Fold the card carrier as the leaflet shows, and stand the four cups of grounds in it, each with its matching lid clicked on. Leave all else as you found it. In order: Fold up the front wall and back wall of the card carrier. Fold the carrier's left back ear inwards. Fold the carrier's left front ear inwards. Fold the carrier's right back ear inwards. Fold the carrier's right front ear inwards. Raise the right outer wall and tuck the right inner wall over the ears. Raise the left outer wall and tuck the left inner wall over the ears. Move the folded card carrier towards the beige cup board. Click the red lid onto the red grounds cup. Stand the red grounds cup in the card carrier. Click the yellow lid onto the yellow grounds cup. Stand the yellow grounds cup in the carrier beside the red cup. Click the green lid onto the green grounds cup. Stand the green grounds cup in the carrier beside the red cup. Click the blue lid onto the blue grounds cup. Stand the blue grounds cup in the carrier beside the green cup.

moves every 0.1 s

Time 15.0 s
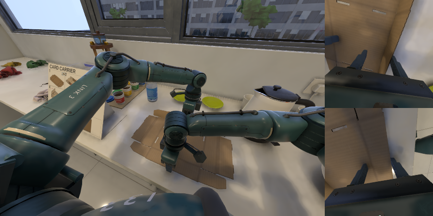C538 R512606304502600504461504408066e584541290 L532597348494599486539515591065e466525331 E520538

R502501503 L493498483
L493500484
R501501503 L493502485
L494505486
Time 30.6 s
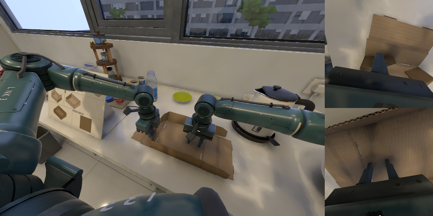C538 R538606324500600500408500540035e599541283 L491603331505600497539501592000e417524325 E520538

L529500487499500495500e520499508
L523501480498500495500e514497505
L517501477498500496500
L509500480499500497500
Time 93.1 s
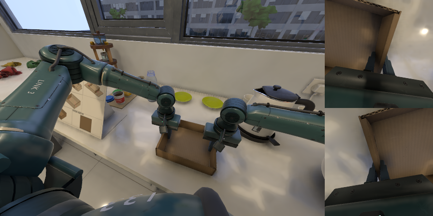C538 R554603315500600501406500534009e614538271 L506604332503600499406503535019e435520330 E520538

L498500502500499500500
L499499501500500499500
L500498501500500498500
L500498501499500498500
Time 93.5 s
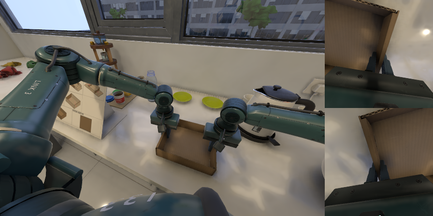C538 R554603315500600501406500534009e614538271 L506603332505600498406505534015e433521330 E520538

L501498501
L501499501500500499500
hold
hold
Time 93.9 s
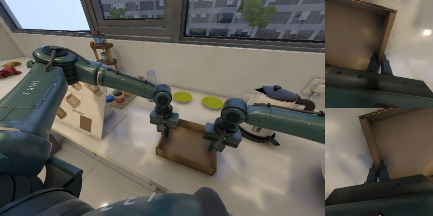C538 R554603315500600501406500534009e615538271 L506603332506600498406507534012e431521329 E520538

hold
L502500500
L502500500500500501500
L501499501501500502500
L500499501501500503500
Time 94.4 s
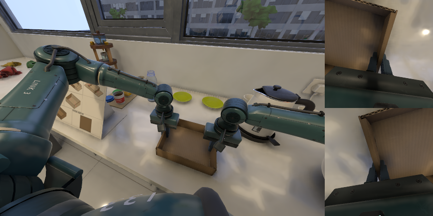C538 R554603315499600501406499534009e614538271 L505602332504600499406504534012e432520330 E520538

L500500501502500504500
L500500501501500504500
hold
L500501501
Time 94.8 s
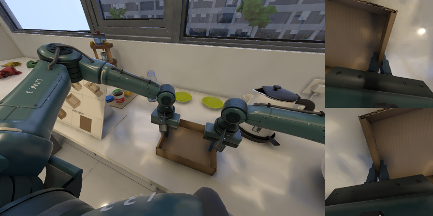C538 R554603315499600501406499534009e615538271 L505602333500600500406500534009e435519330 E520538

L501501501500500500500
hold
L501500501
hold
L501502501
L501505501
L501507501
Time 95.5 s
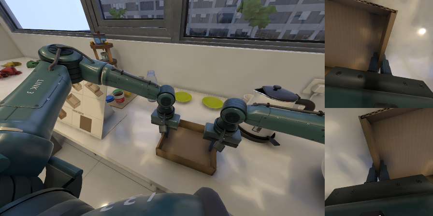C538 R554603315500600501406500534009e614538271 L505603333501600500406501534009e435520330 E520538

L501508501
L501509501
L501512501
L501514500
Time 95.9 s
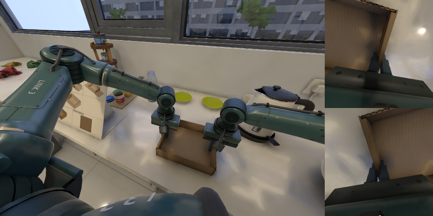C538 R554604315500600501406500534009e614538271 L505604333500600501406500534009e435521331 E520538

hold
hold
hold
R500511500499500500525
hold
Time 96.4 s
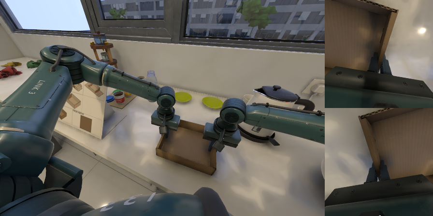C538 R554604315500600500406500534009e614538272 L505604333500600501406500534009e435521331 E520538

hold
hold
hold
hold
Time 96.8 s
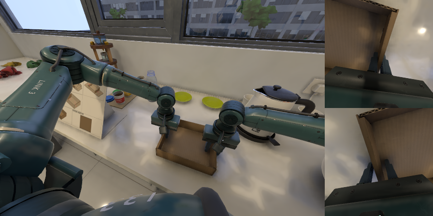C538 R554606314500600500406500534033e614539271 L505604333500600501406500534009e435521330 E520538

R500495501 L501508499
R500483500e501488499 L500502499e501498500
R501469500e501480498 L500500498
R501458500 L500499498
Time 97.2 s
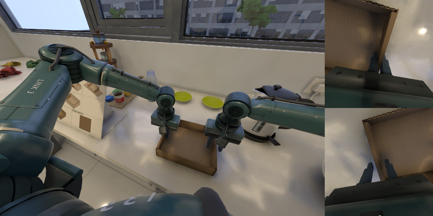C538 R554596314500600500406500534034e614534270 L505604332501600500406500534009e435519330 E520538

R507458495
R518468487
R530484480 L500497500
R539501475 L500489500
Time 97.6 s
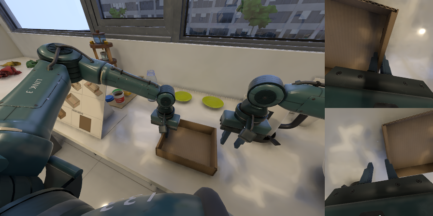C538 R562584309500600500406500534034e620528262 L505603332500600500406500534009e434519329 E520538

R543510472e528505455 L500483499
R544512472 L499482497
R539510475 L498487497
R531508480 L499495498
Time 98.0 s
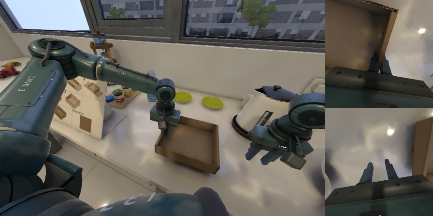C538 R582589296500600500406500534034e631532242 L505596331500600500406500534009e433517328 E520538

R520506487 L500499500
R508503494
hold
hold
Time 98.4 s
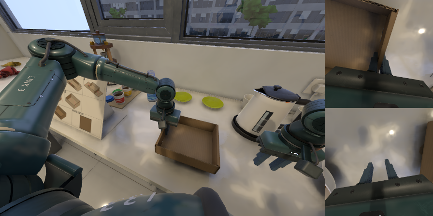C538 R585590294500600500406500534034e633533236 L505596331500600500406500534009e433516328 E520538

L500500500
hold
R500498500500499500500 L500498500
R500494500e500492500 L500493500e501491500
R500487500e500484500 L500487500e501484500
